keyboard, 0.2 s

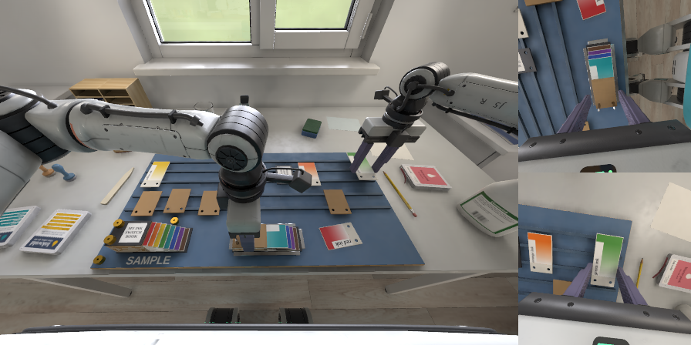R 333 400 371, 0 100 0, 100 0 0, 57. L -24 386 164, 0 100 0, 2 0 -100, 66. Base. Head 0 49. Camera 457, 0 75 66, 100 0 0

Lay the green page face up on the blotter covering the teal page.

R> a21 r21 s13 e6 x4 L> a22 r13 w9 q8
